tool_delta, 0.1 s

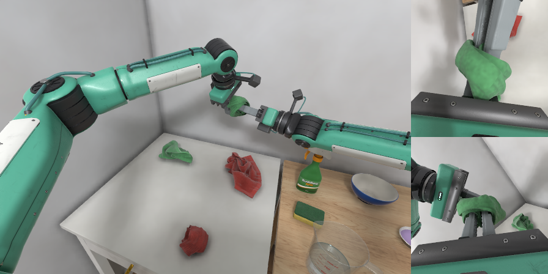R 115 254 579, -81 -8 59, 48 50 72, 10. L 83 275 617, 22 88 42, -55 46 -69, 11. Base. Head 12 32. Camera 1402, 0 53 85, 100 0 0

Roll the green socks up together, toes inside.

R500501495500500500500 L500500500500500500497 B500500500
